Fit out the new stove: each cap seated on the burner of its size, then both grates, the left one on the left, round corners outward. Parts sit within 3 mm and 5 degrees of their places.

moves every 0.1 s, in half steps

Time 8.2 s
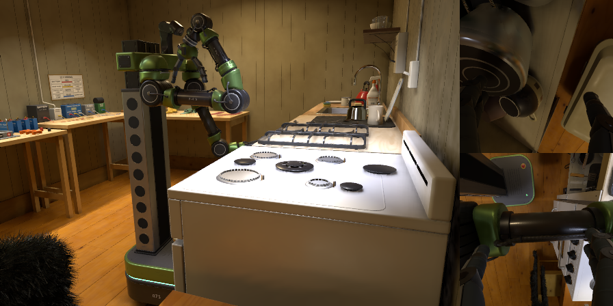C513 R455503611500600500595500470126t500425646i512574647m488574647e504526594 L580651739548588502416545530126t500575645i512426647m488426647e482605732

R498500501t500501500i500499500m500499500 L498498501
R497494504493492499500t500509500i500491500m500491500 L492498493498498496500
R497488508484480499500t500512500i500488500m500488500 L480500483494494492500
R501482511471466496500t500511500i500489500m500489500 L468500471488490488500
R508480512462454494500t500510499i500490499m500490499 L459500462482486486500
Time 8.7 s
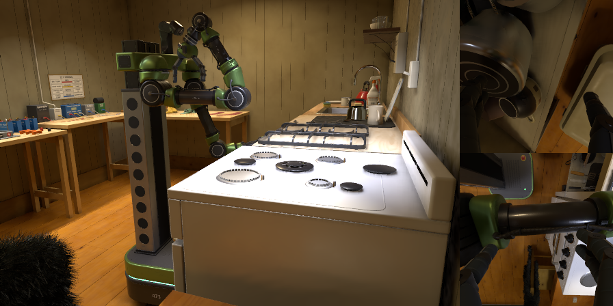C513 R455502612501600492598497481106t500437646i512561647m488561647e507523602 L577651736551586501417549526126t500575645i512426647m488426647e479606732

R521482506454444493500t500511500i500489500m500489500 L455498458480482486500
R537486498449440492500t500511500i500489500m500489500 L455498458478480486500
R554492492447438492500t500512500i500488500m500488500 L457496458477480489500
R571498490445438491500t500511500i500489500m500489500 L464494462475478490500
R587504491445438491500t500511500i500489500m500489500 L467494465474478493500
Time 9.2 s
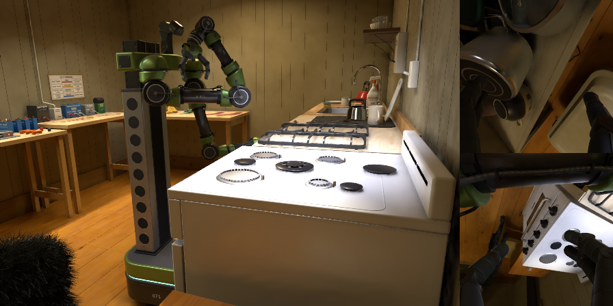C513 R464500611514592463598494521073t500454646i512544647m488544647e509524638 L570650728558581496419558507126t500575645i512426647m488426647e467609732

R600508495442438491500t500511500i500488500m500488500 L471494468473478495500
R610512502443440492500t500512500i500488500m500488500 L473494468474478497500
R616516510443440492500t500512500i500488500m500488500 L476494469473478500500
R622520516443440492500t500512500i500488500m500488500 L480494472474478502500
R623524520441440493500t500513500i500487500m500487500 L482494473474478502500
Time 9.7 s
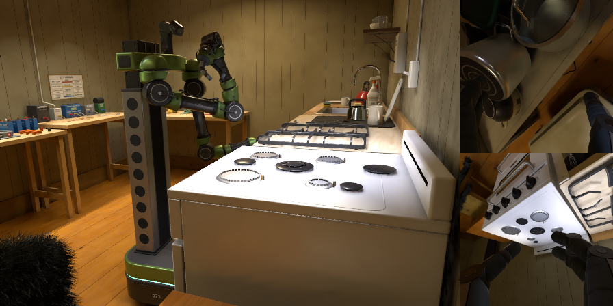C513 R486502611537572442581505558038t500472646i512527647m488527647e500543661 L565650723560580491420558485126t500575645i512426647m488426647e461610732

R624526526442440495500t500513500i500487500m500487500 L482494473473478504500
R626528530440440496500t500513500i500487500m500487500 L482492473473478504500
R626532534440440496500t500506498i500495498m500495498 L482492473474480506500
R625536537439442494500t500516493i500487495m500487495 L482490473475480508500t500499500i500501500m500501500
R622538540441442493500t500505498i500496499m500496499 L482490473473480509500t500491500i500509500m500509500
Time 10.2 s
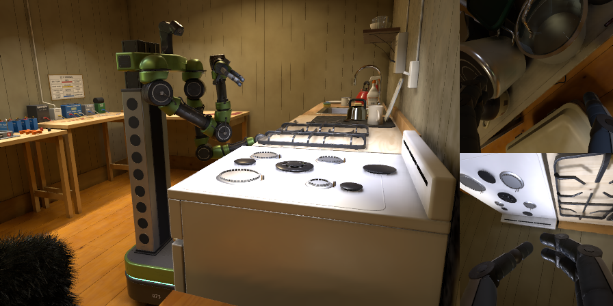C513 R511507617562547437555531577003t500490642i512511644m488511644e485569665 L562648718559580486422551464126t500574646i512427647m488427647e458610732

R619540544441442493500t500511496i500491498m500491498 L480488472473480509500t500488500i500512500m500512500
R616542546442440491500t500513494i500489496m500489496 L477486471472478511500t500489500i500511500m500511500
R611544550441438489500t500497502i500501501m500501501 L477484471472480511500t500489500i500511500m500511500
R603546552443438488500t500490505i500507503m500507503 L474480470473480513500t500489500i500511500m500511500
R596546555446438484500i500507503m500507503 L472478469473480513500t500489500i500511500m500511500
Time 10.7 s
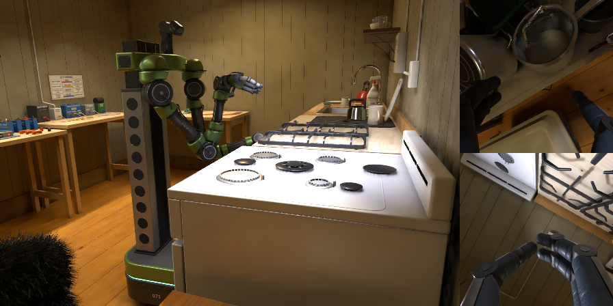C513 R534514627586521453527559576003t500490644i512510646m488510646e466592654 L558646712555581479425537446093t500556646i512446647m488446647e456611732

R585546556449436483500 L469476468474480515500t500489500i500511500m500511500
R573544558450434480500 L466474468474480515500t500489500i500511500m500511500
R558542559451434477500 L465470466474482515500t500489500i500511500m500511500
R542540559454434474500 L463466465474482515500t500489500i500511500m500511500
R524536557456434473500 L460464464473484518500t500489500i500512500m500512500
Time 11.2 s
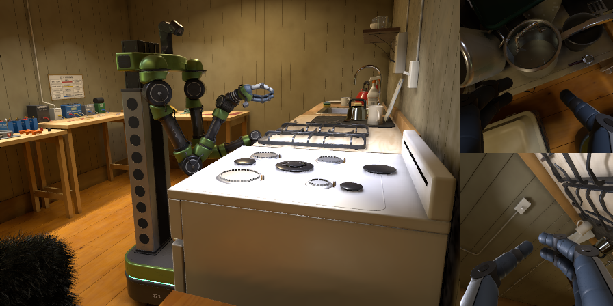C513 R548521639599499490507579561008t500487645i512512646m488512646e448605639 L552641706550582472430520432061t500540646i512461647m488461647e453611732

R507534555456434470500 L457462463473484518500t500488500i500512500m500512500
R488530553456434470500 L457458461473486518500t500488500i500512500m500512500
R471530550456434468500 L455454462475486517500t500487500i500513500m500513500
R454532547454436469500 L454450460476488519500t500487500i500513500m500513500
R440536545452438470500 L453448463477488520500t500487500i500513500m500513500
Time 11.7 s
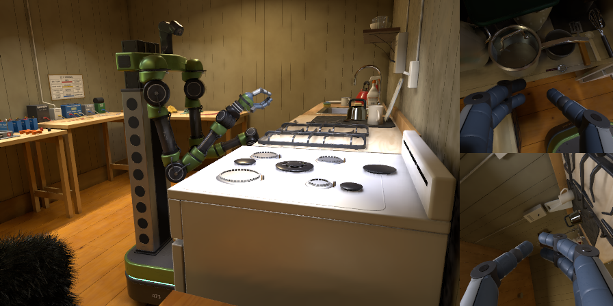C513 R545527650593484534503593538008t500487645i512512646m488512646e431610629 L543633698543582463436499423024t500521646i512480647m488480647e448611732

R426544541448440472500 L453446463477488520500t500494498i500504499m500504499
R416554537445442474500 L453444463475488521500t500485494i500512496m500512496
R409566529440444478500 L453442463475490521500t500495498i500504498m500504498
R405582520436446482500 L454438465475492521500t500488496i500510497m500510497
R406598508432450489500 L456434466477492522500t500504503i500499502m500499502
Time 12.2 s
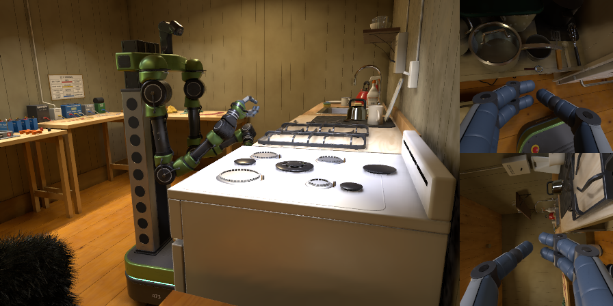C513 R529538658571491570509600504008t500487645i512512646m488512646e421611626 L535622691535581453443479421000t500507642i512491644m488491644e445611732

R409614496428456495500 L457432467477492522500t500498500i500502500m500502500
R412628479426460503500 L461430466477494522500t500506503i500496502m500496502
R415640463423466511500 L464428468477494522500t500504502
R417646445423474520500 L470426470478494524500
R421648425423482529500 L477424471477494527500
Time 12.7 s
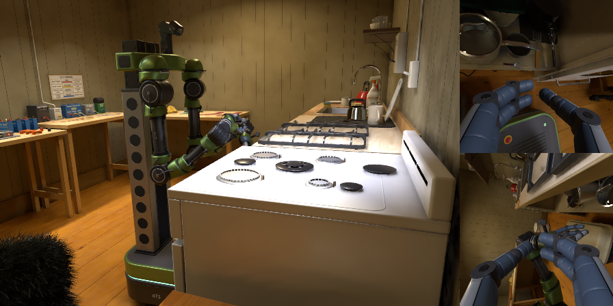C513 R512564653552530580509591460008t500487645i512512646m488512646e417611626 L528609685525578443451460422008t500513645i512488646m488488646e445611732

R424644408426490536500 L484420472477496527500t500501500
R427636396430500543500 L492420475477496527500
R433618395439508543500 L498424479480498523500
R442594404450514542500 L503432483483498520500
R456564428464514531500 L505448488487498515500
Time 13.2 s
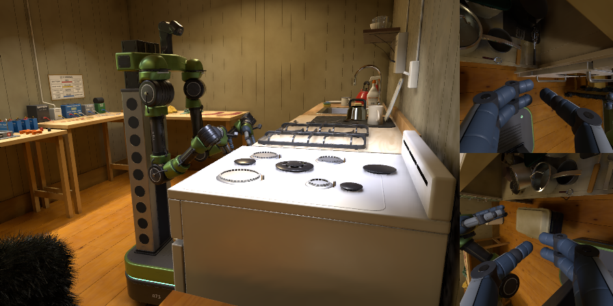C513 R499588635539570559487568428008t500487645i512512646m488512646e416611627 L527594680515574434461443428009t500513645i512488646m488488646e453611732

R474534457477510520500 L504468494
R488516479
hold
hold
hold
hold
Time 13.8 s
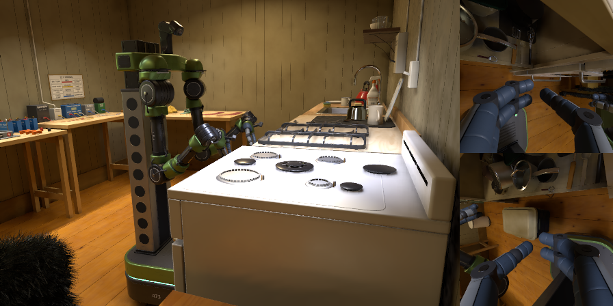C513 R496592630536577553481562424008t500487645i512512646m488512646e416611627 L527592679513572432463440429009t500513645i512488646m488488646e456611732

R498494501 L498496501
R498486501e500488500 L498488501e502488499
R498474501e500474500 L498474501e502474499
R498458501e498458501 L498458501e500458500
R498444501e502448499 L498444501e503448501
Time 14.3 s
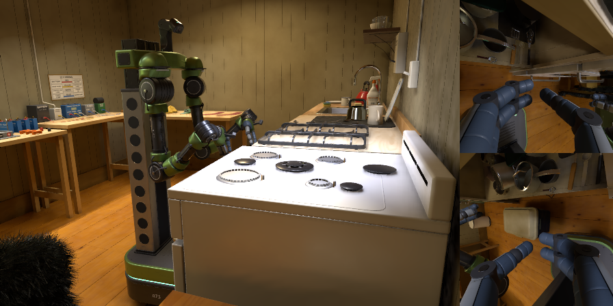C513 R496588630536577553481562424008t500487645i512512646m488512646e416608627 L527588679513572432463440429009t500513645i512488646m488488646e456608732

R498430501e506442495 L498430501e509442500
R498428501e508440494 L498428501e509440500
R500432500e505440497 L498430501e506440499
R498436501e502440499 L497436499e504440500
R498442501e498440501 L497440499e500440500
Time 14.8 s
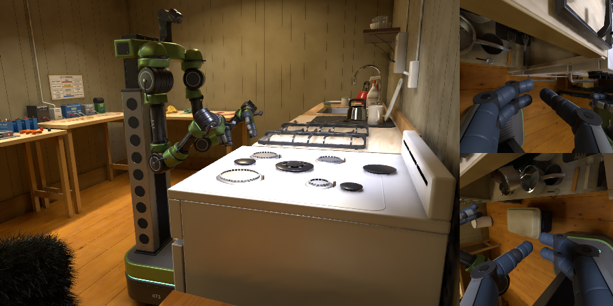C513 R497575631536577553481561424008t500487645i512512646m488512646e417597626 L527575679513572432463440429009t500513645i512488646m488488646e457597732

R498440501e498440501 L497440499e500440500
R497440499e498440501 L498440501e500440500
R497438499e500440500 L498440501e502440499
R497438499e500440500 L498438501e503440501
R498440501e500440500 L498440501e502440499
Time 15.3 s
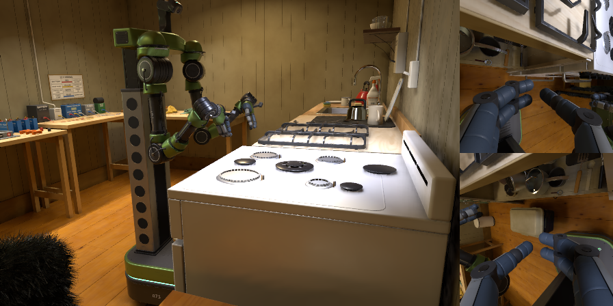C513 R496563630536577553481562424008t500487645i512512646m488512646e417586626 L527564679513572432463440429009t500513645i512488646m488488646e457586732

R498442501e500440500 L498440501e502440499
R498442501e500440500 L498440501e502440499
R498442501e498440501 L498442501e500440500
R498440501e500440500 L498440501e500440500
R498440501e500440500 L498442501e500440500
